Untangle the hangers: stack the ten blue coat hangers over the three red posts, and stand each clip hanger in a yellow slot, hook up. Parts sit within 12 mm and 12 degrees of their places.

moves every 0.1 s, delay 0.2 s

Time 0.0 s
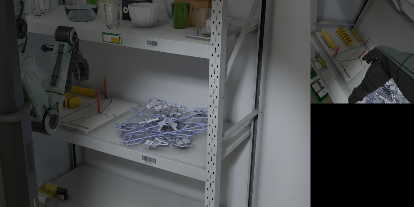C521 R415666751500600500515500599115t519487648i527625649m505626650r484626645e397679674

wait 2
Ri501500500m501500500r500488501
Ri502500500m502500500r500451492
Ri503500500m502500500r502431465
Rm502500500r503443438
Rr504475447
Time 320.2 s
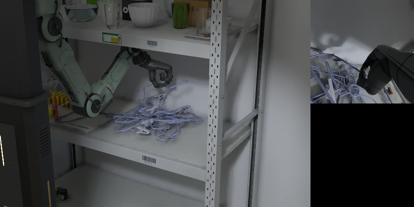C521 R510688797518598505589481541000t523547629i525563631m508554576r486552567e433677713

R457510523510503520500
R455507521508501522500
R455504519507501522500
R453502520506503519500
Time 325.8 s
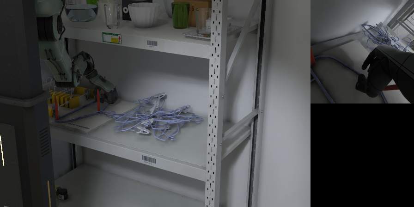C521 R439721836493599509598509481007t522537629i524575631m508553590r486549579e408658746

R500485500
R500494500
hold
hold
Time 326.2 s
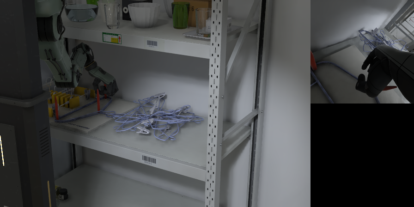C521 R439711836493599509598509481007t522538629i524575631m508553590r486549579e408658746

hold
Rt500498503i499504505m499500503
Rt500487513i499517515m499502520
Rt500471519i500534518m498524546
Rt499461515i503538511m499552553
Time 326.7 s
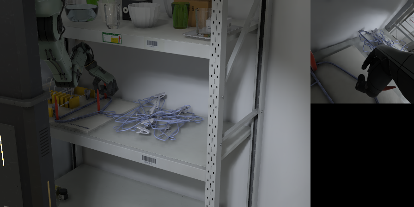C521 R439711836493599509598509481015t522533634i523582639m508552597r486549579e408658746

Rt500467506i507527503m501562534
Rt498481499i507511499m502547511
Rt498491498i505506499m502524501
Ri502504499
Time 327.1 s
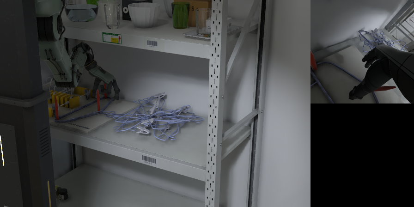C521 R439711836493599509598509481108t521491649i529621650m507616650r486549579e408658746

hold
Rt500501501i500497501m500500499
R504499498500500499500t500505501i500493501m500496500
R509498495500501497500t500508501i500490501m500493500
R521496488499501493500t500510501i500490500m500490500
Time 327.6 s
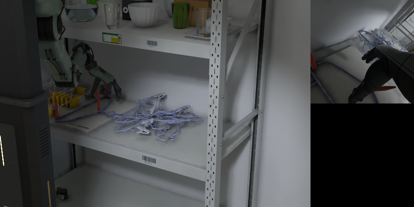C521 R439711836493599509598509481115t519488648i531623650m508624650r486549579e408658746

R533494481499502489500t500509501i500491500m500489500
R541493476499502487500t500506500i500491499m500490500
R545493474499502486500t500504498i500490499m500490500
R547493473499503485500t500503498i500490500m500490500
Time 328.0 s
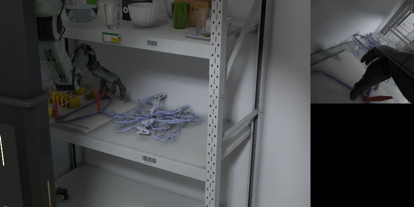C521 R450709829505600508598496479091t519500651i531609650m508612650r486549579e411663740

R548493473499503484500t500506499i500490500m500489500
R548492473499502484500t500509500i500490500m500489500
R548492473499503484500t500510500i500490500m500489500
R545493475499503484500t500511500i500490500m500489500
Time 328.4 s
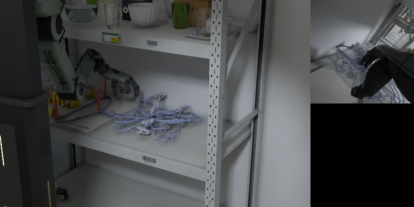C521 R472705817527596506594475476071t520506648i531596650m508598650r486549579e415670731

R540495477499502486500t500511500i500489500m500490500
R529496483499501490500t500511500i500490500m500490500
R517497491499501493500t500510500i500495500m500495500
R507499496t500510500i500497500m500495500
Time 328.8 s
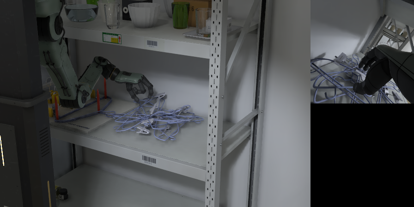C521 R492702806547588503586456473044t520520648i531582650m508584650r486549579e418675725

Ri500499500m500499500
R501500500t500503499i500496499m500496499
Rt500499500i500499500m500499500
Rt500502500m500499500
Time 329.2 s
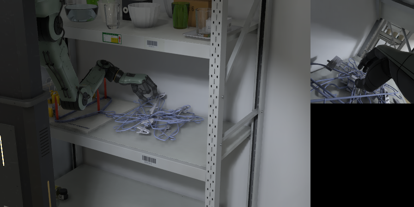C521 R495702804551586502583452473027t520531648i531577650m508579650r486549579e418675724

hold
R501502500t500501500
R503507500t500508499i499496499m500495499r500500499
R507513500501501500500t500499500i500501500m500499500r500500501
R511520500t500499500i500501500m500501500r500500501
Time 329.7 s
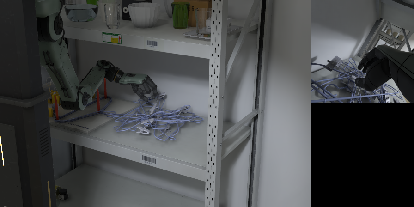C521 R496702804551586502583452473025t520533648i531577650m508577650r486549579e419675724

R512521501t500499501
R508515501
R504507500
R501502500
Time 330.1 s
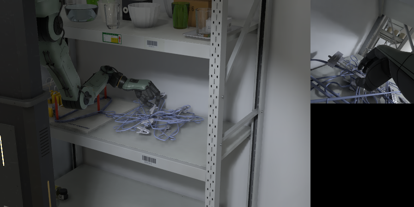C521 R500711805551586502583452472024t520534649i531577650m508577650r486549580e421674725

R500501500
hold
hold
Rt500504500i500498500m500498500
Rt500506500i500496500m500495500
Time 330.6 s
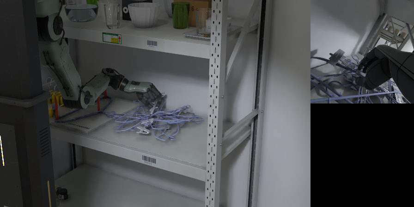C521 R501712805551586502583452472023t520535649i531577650m508577650r486549580e421674725

Ri500496500
Rt499505500i500496500m500495500
Rt499505500i500496500m500495500
Rt500505500i500496500m500495500
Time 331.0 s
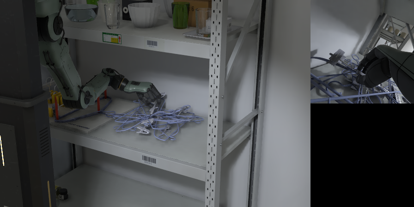C521 R501712805551586502583452472012t520541649i531573650m508572650r486549580e421674725

Rt500505500i500495500m500499500
Rt500500499i500495500m500501500
Rt501508497i499497499m500496498r500500499
Rt502517494i498494497m499491496r500500496
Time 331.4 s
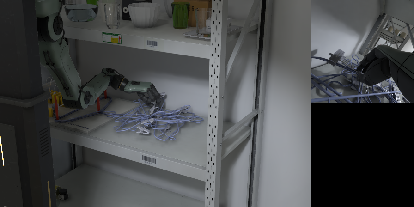C521 R501712805551586502583452472007t519544649i531569651m508570650r486549580e421674725

Rt503526490i498490495m499488494
Rr500500496
Rt503523491r500500497
Rm499489495r500500497
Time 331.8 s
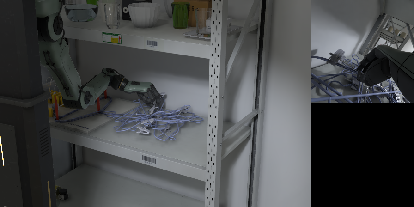C521 R501712805551586502583452472003t519546648i531568649m508569649r486549576e421674725

Rr500501497
hold
Rr500501497
hold
Rr500501497
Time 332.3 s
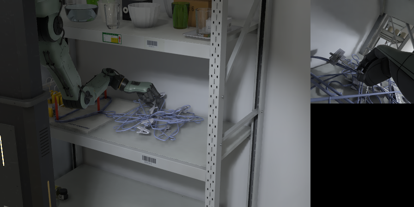C521 R501712805551586502583452472003t519546648i531568649m508569649r486550571e421674725

hold
hold
R504497498502502503500i498489496r500501499
R509495495505505505500
R514492492507509508500
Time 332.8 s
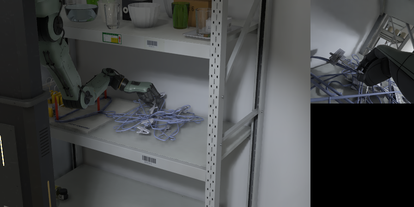C521 R501711804549587503584454471003t519546648i531568649m508569649r486551568e421673725

R518490489509512510500
R521489489510513511500
R521489489510513511500
R520489488509513512500
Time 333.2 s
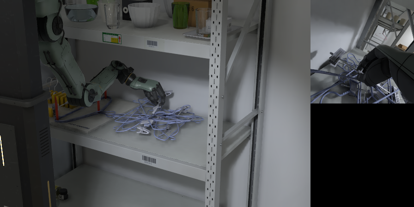C521 R508708800537592508582471452003t520546648i531568649m508568649r486552568e428671727

R520489488509513512500
R520489488510513511500
R520489488510513511500
R520489487510514511500
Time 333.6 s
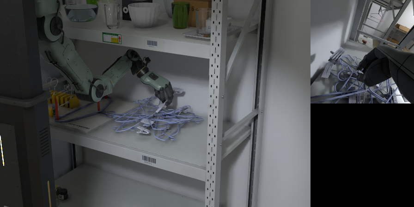C521 R517703796523596516574494433003t519546648i531568649m508569650r486552568e437666729

R517489485510514509500
R508491482510514503500
R498492479509514497500
R493494478509515493500
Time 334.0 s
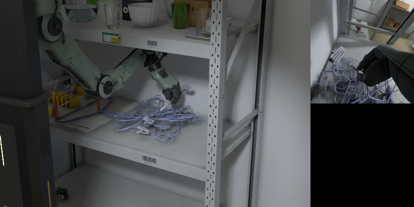C521 R523699789517594528557514419003t519546648i531567649m508569650r486552568e444664728

R492495478509515492500
R492495477509515492500
R492495478509515492500
R492495478508515492500
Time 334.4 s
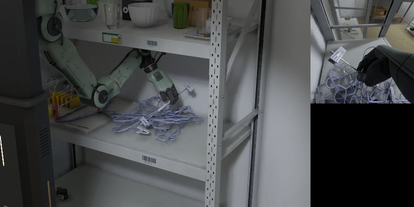C521 R521696779535586536540521411003t519546648i531568649m508569650r486552568e438672719

R493495479508515493500
R494496483507512494500
R496498489504508496500
R498499495502504498500
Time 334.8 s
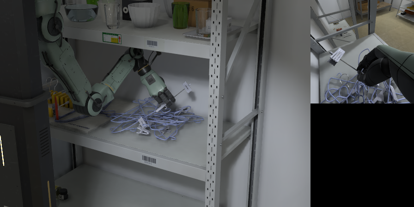C521 R518693771552577537523529407003t519546648i531568649m508569650r486552568e433677713

hold
hold
R498498501500497498500
R494495503500493495500
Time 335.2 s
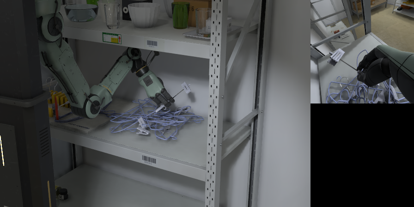C521 R518693769555575537520531407003t519547648i531568650m508569650r486552568e432678712

R490491506500488492500
R487489508501484489500m499487494
R487488508501482488500
R487488508501481488500
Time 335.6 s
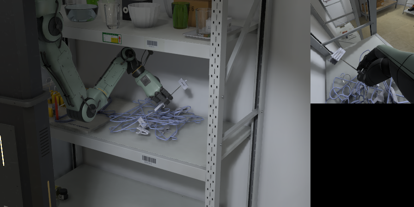C521 R514690772556568547540527412003t519547648i531568650m508569650r486552568e426682706

R487488508501482488500
R487488508502482488500
R487488508502482488500
R488488508501482488500
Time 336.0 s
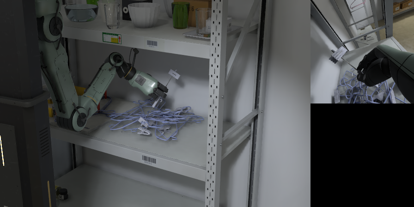C521 R508684777552558563567519428003t520546648i531568650m508569650r486552568e418687695

R489488509501481488500
R489488508502481488500
R492487507501481491500
R497486507499480494500
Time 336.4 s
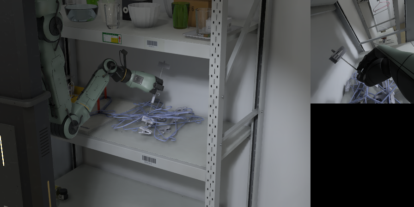C521 R503678781541548577587505450003t520546648i531568649m508569650r486552568e412689684

R503486506497481498500
R507486505496481501500
R506488505494481501500
R502495505491482500500
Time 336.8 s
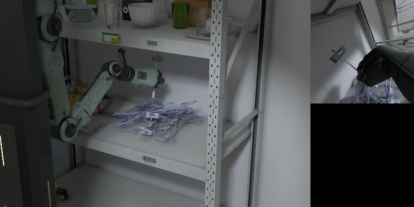C521 R502672785519550584598500478003t520546648i531568649m508569650r486552568e414689683

R497503506488484499500
R492510507486486497500
R489515508485487496500
R487516508485488496500
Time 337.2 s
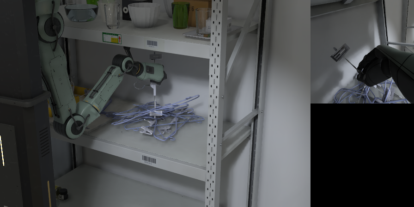C521 R500674787500564576600496503002t520546648i531567649m508568650r486552568e420688687

R487517508485488496500
R488517508485487496500
R488517508485487496500
R488517508485488496500
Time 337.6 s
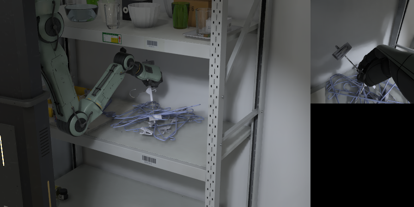C521 R494682790492580559597492524002t520546648i531567649m508568650r486552568e422687691

R489515508486489496500
R491511506489492497500
R494506503494495499500
R498503501t501522492
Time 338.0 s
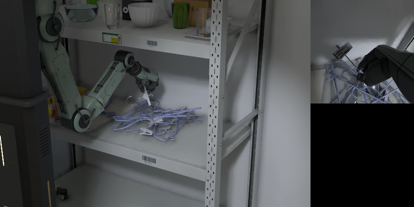C521 R489689793489591540591494540002t520546648i531567649m508568649r486552568e424686696

hold
R500499499500500500500
hold
R498501501498499500500
